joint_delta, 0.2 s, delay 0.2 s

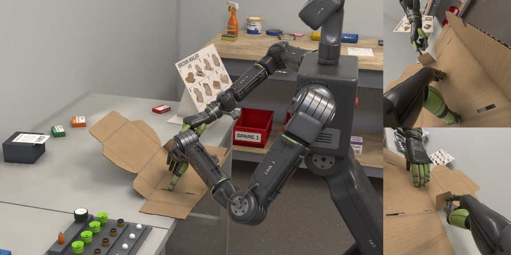R joints 84 60 -118 106 -19 -5 98, 497 -171 892, 28 28 -92, 65 65 40, 0, tips 33 78 94, 28 109 122, 5 40 64, -10 38 59, -22 37 54. L joints 26 22 -32 105 48 -73 -52, 474 64 863, 37 2 -93, -10 99 -2, 96, tips 15 12 122, 21 -108 123, 4 -106 125, -12 -107 122, -28 -105 102. Torso joints 450. Base. Camera -28 1659 1704, 25 -90 -36, -96 -27 1

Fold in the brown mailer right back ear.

R473410486564563235520500t500501501i502502499m500500500r500500500l500500500 L496498493485499504491494t503496501i505498499m500501500r500501500l500500500 B500500500
